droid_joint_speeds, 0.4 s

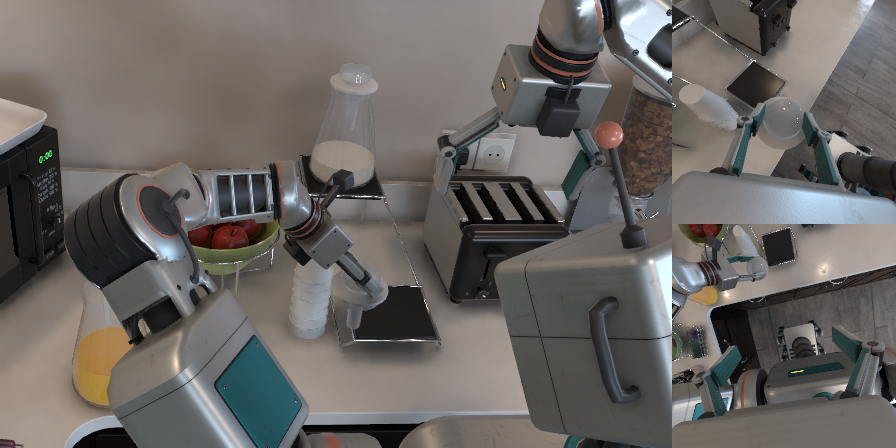R joints 165 -9 -100 49 -90 148 -174, 310 70 1497, 24 1 -97, 0 -100 -1, 144. L joints -31 144 30 106 -24 40 117, 573 155 1172, 28 -61 -74, -91 -40 -1, 63. Torso joints 313. Camera -448 420 1943, 82 -17 -54, -13 -98 12

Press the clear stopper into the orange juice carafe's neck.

[-0.04, 0.04, 0.09, 0.10, 0.00, -0.09, 0.08, 0.00, 0.02, 0.08, -0.12, 0.01, 0.25, -0.06, -0.20, 0.63, 0.039]
